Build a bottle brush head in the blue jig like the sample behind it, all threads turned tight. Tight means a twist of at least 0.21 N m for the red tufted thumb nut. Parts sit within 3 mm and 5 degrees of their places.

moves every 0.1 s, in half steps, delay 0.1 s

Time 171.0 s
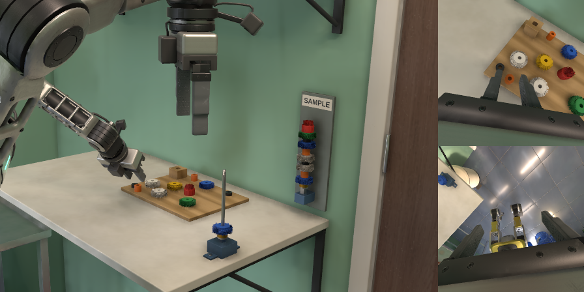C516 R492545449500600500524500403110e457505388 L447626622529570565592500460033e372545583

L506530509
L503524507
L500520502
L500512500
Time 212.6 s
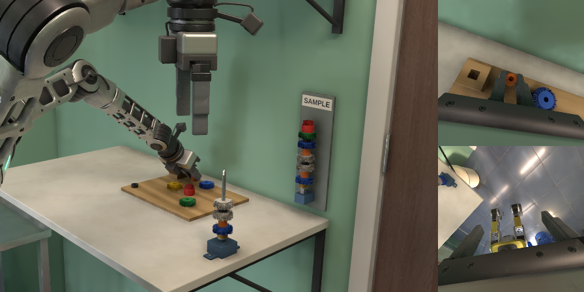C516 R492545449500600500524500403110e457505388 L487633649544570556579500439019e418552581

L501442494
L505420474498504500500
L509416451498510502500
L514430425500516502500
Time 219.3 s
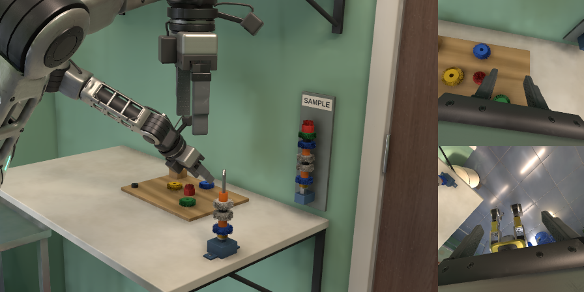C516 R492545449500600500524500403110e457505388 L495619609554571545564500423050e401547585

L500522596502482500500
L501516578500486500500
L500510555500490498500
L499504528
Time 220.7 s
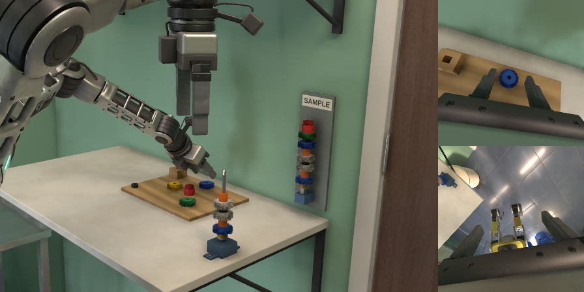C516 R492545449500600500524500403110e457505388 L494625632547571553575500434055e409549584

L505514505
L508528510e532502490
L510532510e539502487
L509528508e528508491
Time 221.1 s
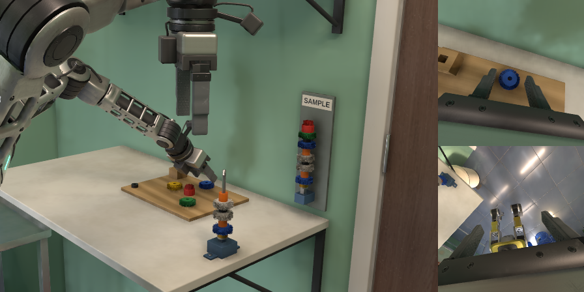C516 R492545449500600500524500403110e457505388 L496628633547571553575500434055e412550583

L503526505e519512496
L502520502e515508497
L500512500
L500504500
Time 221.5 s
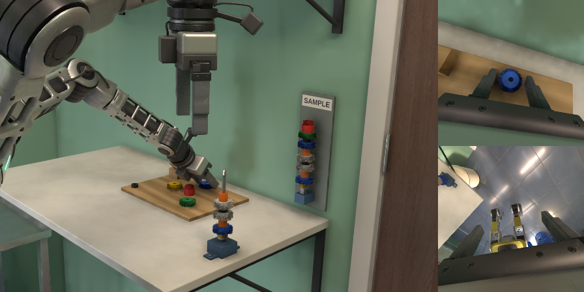C516 R492544449500600500524500403110e457505388 L497633634547571553575500434055e417551581

hold
L500498500500500500460
L500500500500500500460
L500500500500500500460
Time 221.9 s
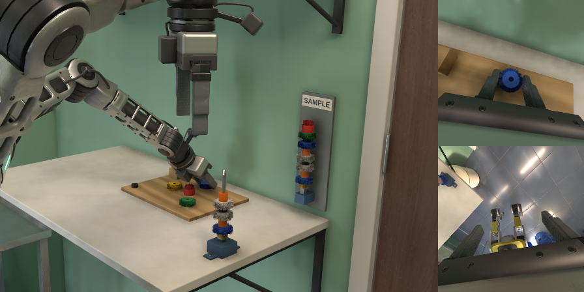C516 R492545449500600500524500403110e457505388 L497633634547571553575500434043e418552581

L500500500500500500490
L500500500500500500490
L500500500500500500490
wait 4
L500472500
L501442496
L502420478500504500500
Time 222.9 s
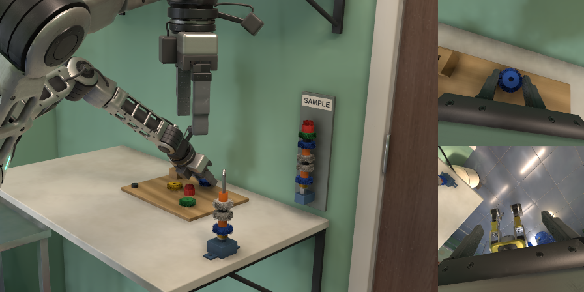C516 R492545449500600500524500403110e457505388 L497629634547571553575500434043e417550581

L504416456500508500500
L507426430500514500500
L511442410500520500500
L511452402500522500500
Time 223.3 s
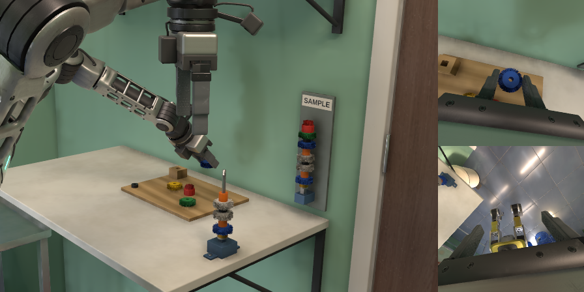C516 R492545449500600500524500403110e457505388 L498613623551571549569500428043e409540581

L511454400500520502500
L511454398500520502500e481474492
L513454399500522500500
L513456399500522500500
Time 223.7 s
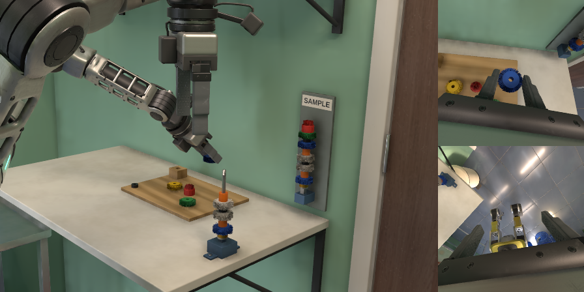C516 R492545449500600500524500403110e457505388 L500603601558571541557500418043e404533580

L513454399500522500500
L511454398500522500500
L511454398498522500500
L511454398498522500500
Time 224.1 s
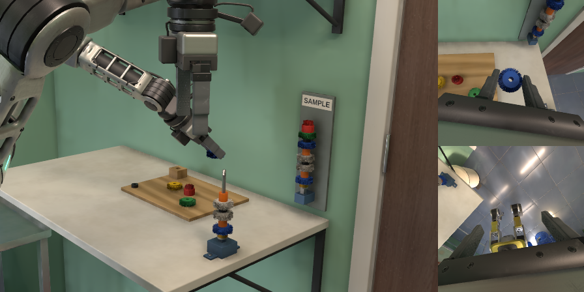C516 R492545449500600500524500403110e457505388 L503593580564570531543500410043e403527576

L511456398500522500500
L512462396500520500500e513484484
L512468394500520500500e520498492
L510484394500516500500e534506494
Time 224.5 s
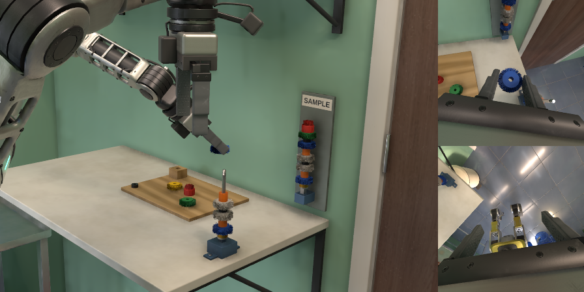C516 R492545449500600500524500403110e457505388 L505584558568571521529500404043e405521572

L509498398e548512495
L508508416e550516493
L505510440498502500500e538516493
L504506470e521510498
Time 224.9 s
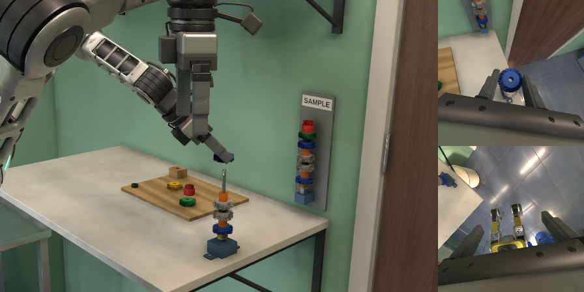C516 R492545449500600500524500403110e457505388 L507584538569571517524501403043e413523570

L502502492
hold
L500500500
L500502500
L500510500
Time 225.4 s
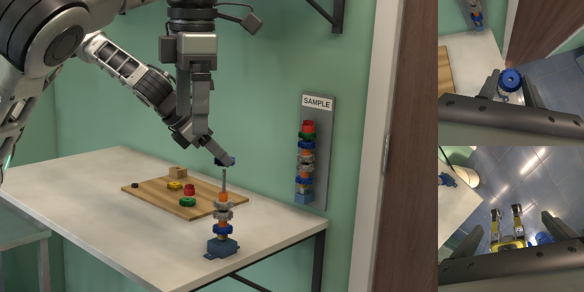C516 R492545449500600500524500403110e457505388 L508585536569571516523500403043e416524570

L498522500
L498528500
L500532500
L500544500
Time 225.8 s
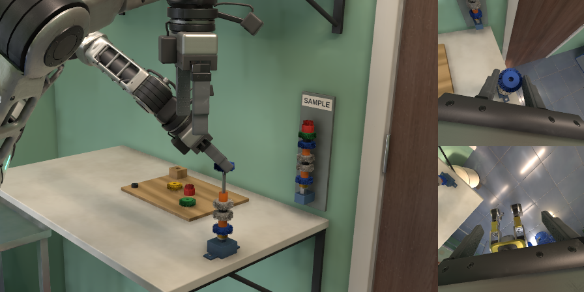C516 R492545449500600500524500403110e457505388 L507588536569571516523500403043e417525570

L500554500
L496566501
L503554505499500504513
L500516500
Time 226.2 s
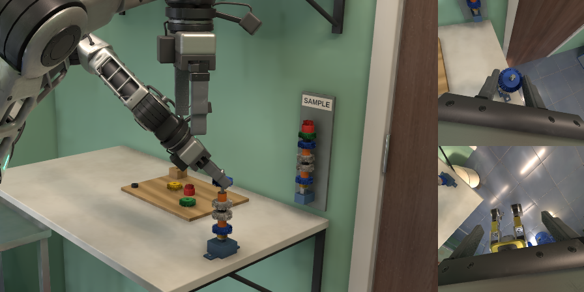C516 R492545449500600500524500403110e457505388 L507598536569570517523500403043e421528570

hold
hold
hold
L500500500
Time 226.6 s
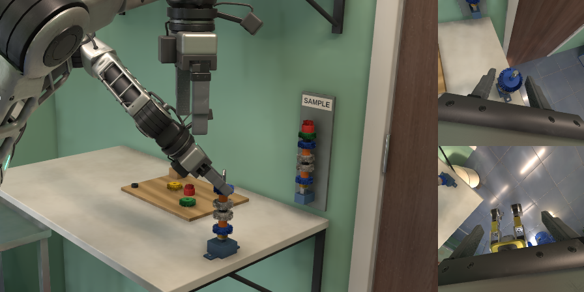C516 R492545449500600500524500403110e457505388 L507600536569571516523500403057e422529570

hold
hold
L472498495e486504508
L445496491500498500497e468504518
L423498510500492500500e450508529
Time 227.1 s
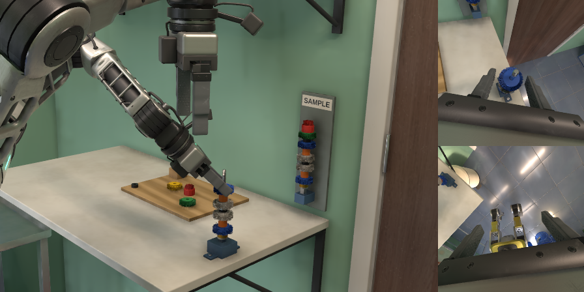C516 R492545449500600500524500403110e457505388 L505600535569571517523500403057e421529571

L417506539500486500500e434518538
L428516570500480500500e425534543
L442526591500476502496e423548542
L450528602500474502500e420556538
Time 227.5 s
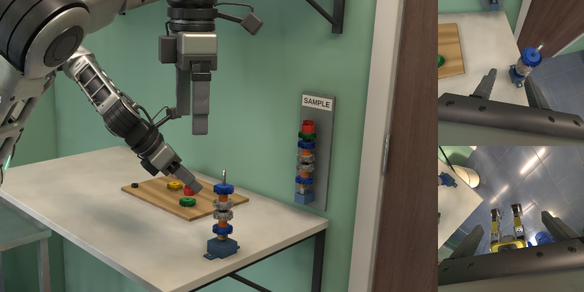C516 R492545449500600500524500403110e457505388 L489601542567570523532500405054e407534579

L450526604500472500497e416570533
L448526602502472500500e413582528
L448528602502472500497e411604520
L450526602500472500500
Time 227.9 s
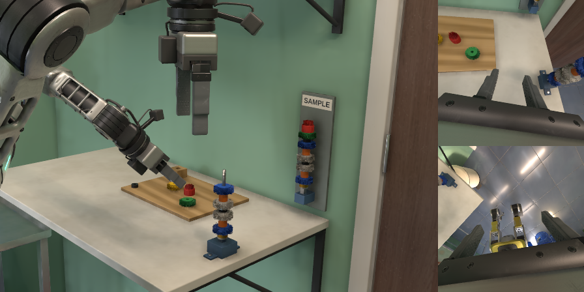C516 R492545449500600500524500403110e457505388 L478607564561571535550500413047e389548586

L450526600500472500500
L449528598500474500500
L446528600502472500495
L444528601502472502500
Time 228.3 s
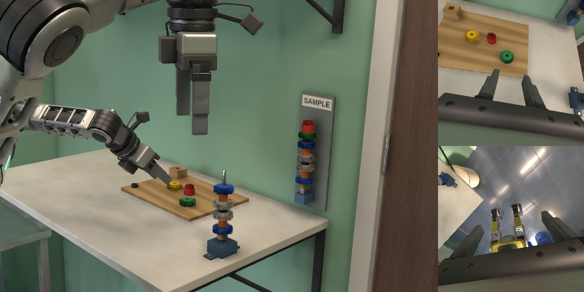C516 R492545449500600500524500403110e457505388 L468612585554571546566499425044e370578584

L446526602502472500500
L448526602500472500500
L448526602500472500495
L446526600500472500500
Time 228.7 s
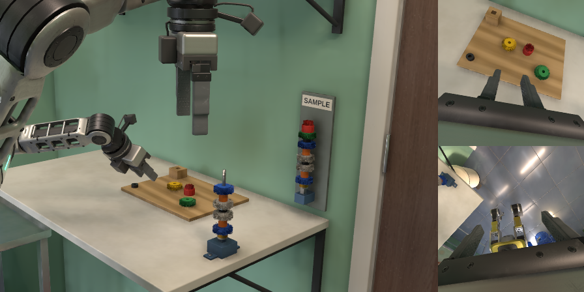C516 R492545449500600500524500403110e457505388 L456618607543571556580500439039e361592577

L449526594502474500500
L459520578502478500500
L469514555500484500500
L484506530
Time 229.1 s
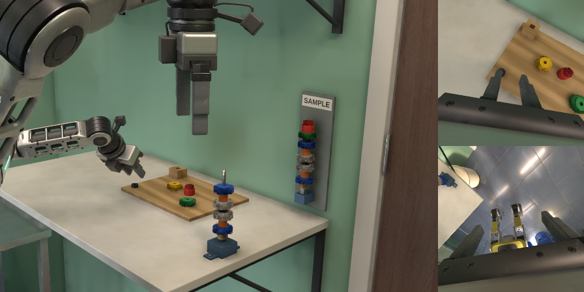C516 R492545449500600500524500403110e457505388 L445624626531571563589500455034e359595574

hold
L500500500
hold
hold
Le505516495
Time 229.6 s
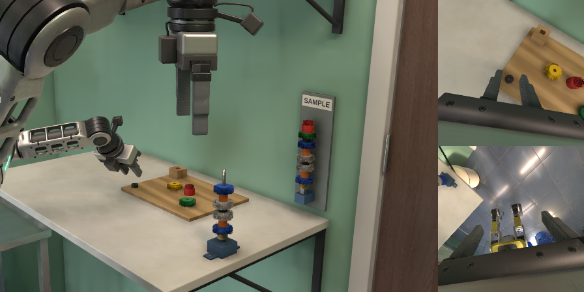C516 R492545449500600500524500403110e457505388 L443625630529571564591500458034e358595574

Le513538486
Le518552479
Le523554476
L500500500e525552474
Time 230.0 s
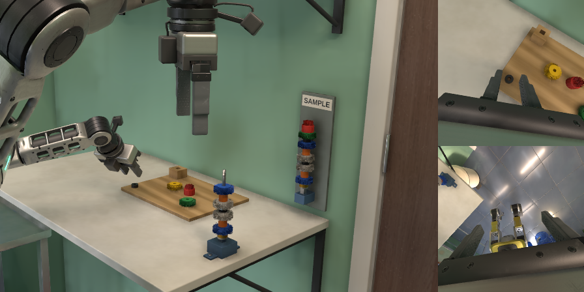C516 R492545449500600500524500403110e457505388 L443625630529571564591500458034e360602572

Le522540480
hold
hold
hold
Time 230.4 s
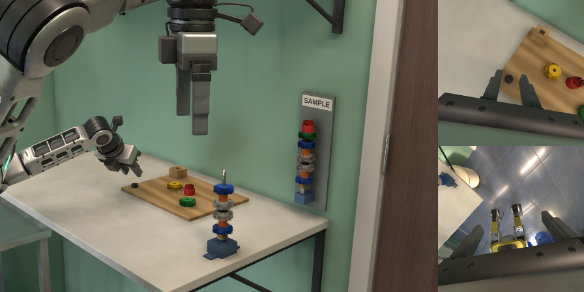C516 R492545449500600500524500403110e457505388 L443625630529571564591500458034e365610568

L503514507
L506526511
L506532511
L504530509
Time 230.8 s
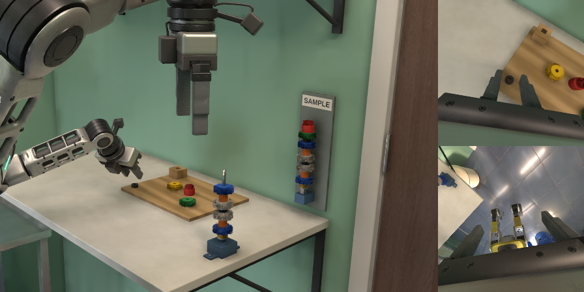C516 R492545449500600500524500403110e457505388 L444627631529571564591500458034e365610568

L503526505
L502520502
L502510500
hold
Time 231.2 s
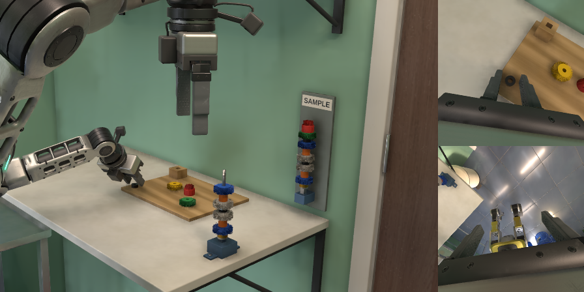C516 R492545449500600500524500403110e457505388 L444633632529571564591500458034e365611567

hold
L498500500500500500467
hold
hold
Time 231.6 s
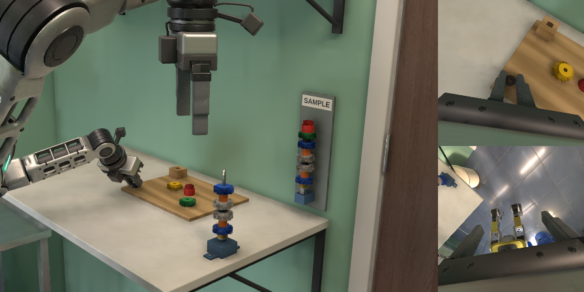C516 R492545449500600500524500403110e457505388 L444633632529571564591500458019e365611567

hold
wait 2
L502472500
L503444496
L514420478500506500500e510480520
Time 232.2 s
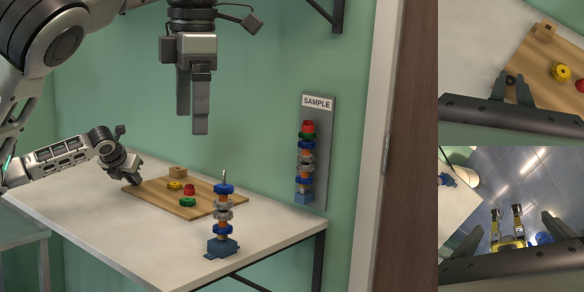C516 R492545449500600500524500403110e457505388 L445629632529571564591500458019e365611567

L528416459500512500500
L542428439500520500500
L553446423500524500500
L559456414500528500500
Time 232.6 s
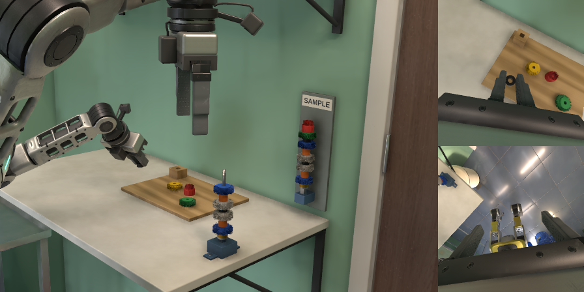C516 R492545449500600500524500403110e457505388 L451614622536571561586500449019e368606572

L560458412500528500500
L560460410500528500500e532474524
L560460410500528500500
L560460410498530500500
